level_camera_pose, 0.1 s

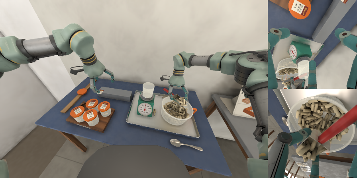R 260 426 414, -4 94 -34, 86 20 48, 89, tips 0 -11 147, 68 41 144, -54 42 145. L -178 299 405, 5 96 26, -73 -15 67, 96, tips 0 56 147, 49 -28 147, -48 -28 147. Base. Head 0 40. Camera 1368, 0 65 76, 100 0 0
R565606354496594466586520548089t500500500i500500500m500500500 L456575351505596526427485567096t500500500i500500500m500500500 B500500500 E500500

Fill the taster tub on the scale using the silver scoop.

R567603356485592464598519508074t500522486i498490502m505479502 L456575351505596526427485567097
